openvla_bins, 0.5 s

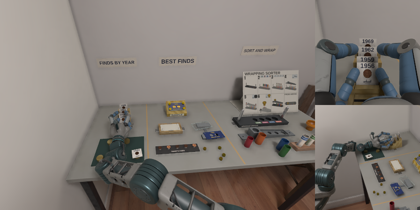R -210 70 824, -9 -63 77, 71 50 49, 55, tips 0 -37 158, 37 0 157, 0 37 157, -37 0 157. Base. Camera 1398, 0 -84 -55

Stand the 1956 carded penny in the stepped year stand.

129 133 119 121 128 128 85 128 128 128 128 128 128 128 129 128 127 128 128 128 128 128
